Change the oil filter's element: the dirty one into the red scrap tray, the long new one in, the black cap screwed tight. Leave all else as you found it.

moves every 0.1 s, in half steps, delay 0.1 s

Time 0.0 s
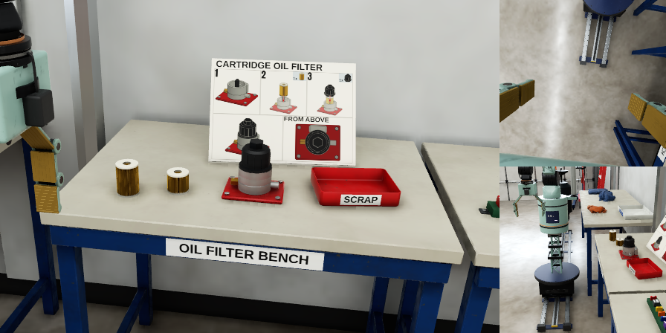C523 R427597400500600500511500599176e361416420

hold
B503500500
B511500500
B522500500
B534500500
B544500500
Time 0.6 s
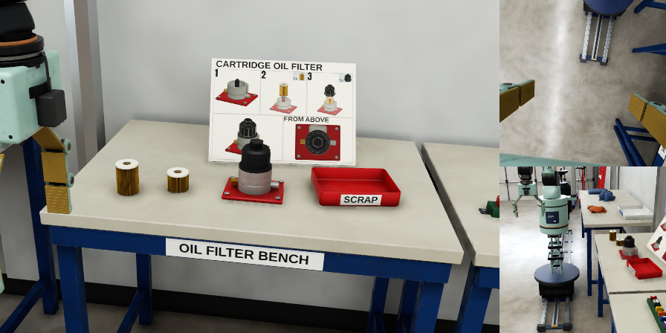C523 R435597400501600500511500599176e369416419

B552500500
B558500501
B562500501
B564499500
B564499500
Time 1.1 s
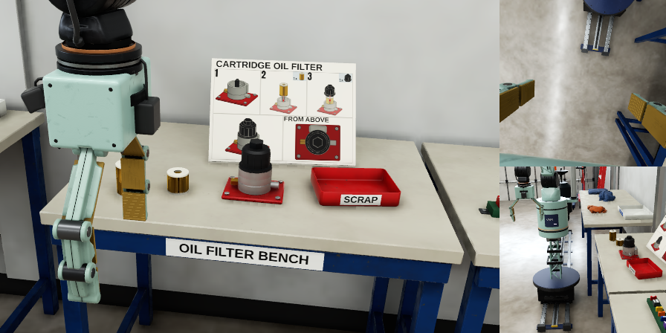C523 R465597396500600500510500599176e399416416

B562500500
B558500501
B552500501
B545500500
B535500500
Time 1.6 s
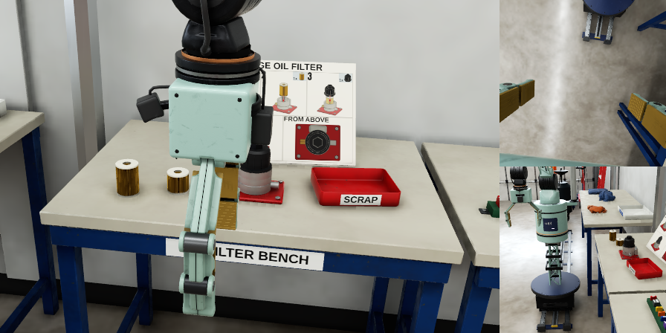C523 R494597394500600500510500599176e429416413

B525500500
B513500500
hold
hold
hold
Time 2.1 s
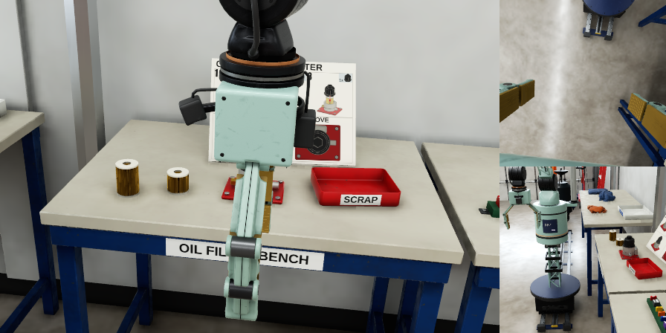C523 R501597393500600500510500599176e435416412

hold
hold
hold
R500500525500506500460
R501500551500514500460
R502500580500522500460
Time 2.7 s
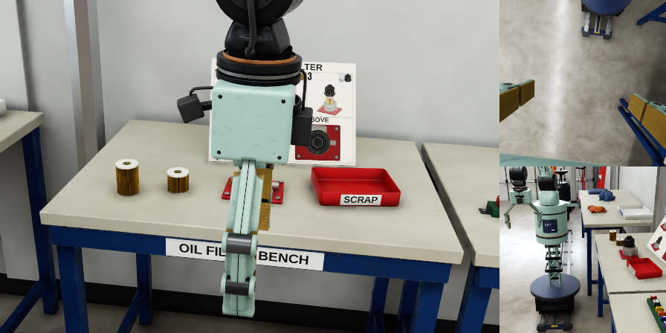C523 R501597398500600500515500599174e435415415

R504500594500528500460
R502500605500528500460
R503500609502528500460
R503500609502528500467
R503500609504528501500
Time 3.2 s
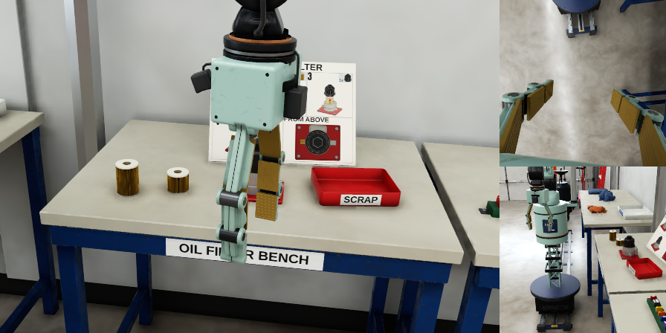C523 R502597424500600498540501592104e436414431

R501498609504528501500
R501500607504528499500
R501500609504528499500
R503500609504528501500
R503500607504528501500
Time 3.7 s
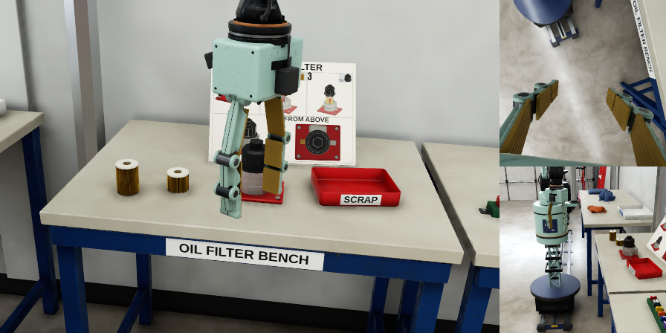C523 R502597452500600498563502578100e436414448

R503502609504528501500
R503502609504528499500
R505502608504528499500
R503502607506528499500
R503500609506530499500
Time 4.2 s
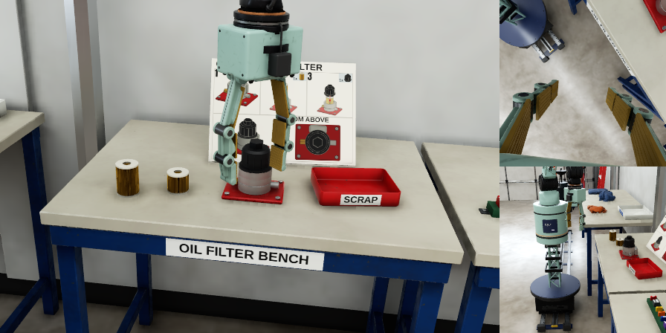C523 R503597481500600498581501559100e436416464

R503500609504530501500
R503502609504530501500
R505504608504530499500
R503504607504532499500
R503502609504532499500
